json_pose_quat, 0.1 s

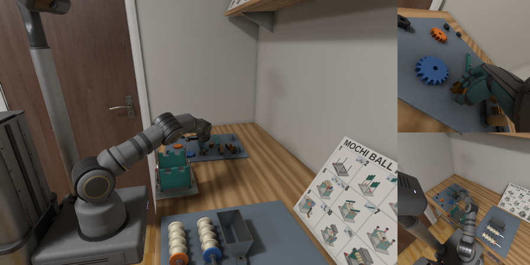R 434 496 847, 1 6 -100, 15 99 6, 27, tips 13 20 105, 20 59 105, 5 59 105. Base. Camera 300 -601 1391, 10 93 -37, 99 -13 -5
{"arm": {"position": [0.434, 0.496, 0.847], "rotation": [0.002, 0.077, 0.997, 0.029], "gripper": 0.027, "thumb": [0.013, 0.020, 0.105], "index": [0.020, 0.059, 0.105], "middle": [0.005, 0.059, 0.105]}, "base": [0.000, 0.000, 0.000]}

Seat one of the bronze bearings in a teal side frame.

{"arm": {"position": [0.434, 0.495, 0.841]}}
